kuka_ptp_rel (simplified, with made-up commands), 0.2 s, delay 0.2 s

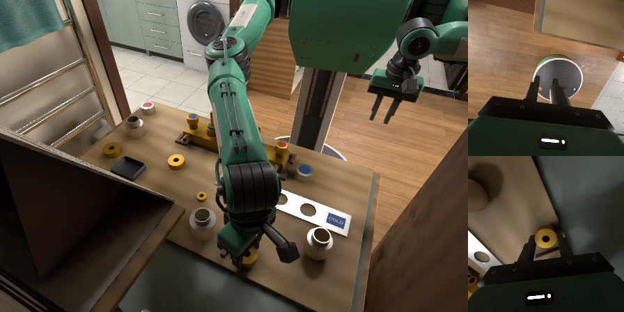R joints 83 4 -81 30 80 -88 -40, 816 -120 31, 0 1 -100, 90 -43 -1, 43. L joints 99 43 -95 136 -85 86 -97, 380 141 118, 0 0 -100, -16 -99 0, 26. Torso joints 543. Camera 1076 -76 560, -69 -19 -70, -27 96 1

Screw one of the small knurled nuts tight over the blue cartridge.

R: PTP_REL {A1 1.33, A2 3.95, A3 -2.02, A4 8.22, A5 2.47, A6 -1.26, A7 0.62}
R: GRIP(36.7)
L: PTP_REL {A1 -0.01, A2 -0.01, A3 -0.01, A4 0.07, A5 -0.05, A6 -0.01, A7 0.08}
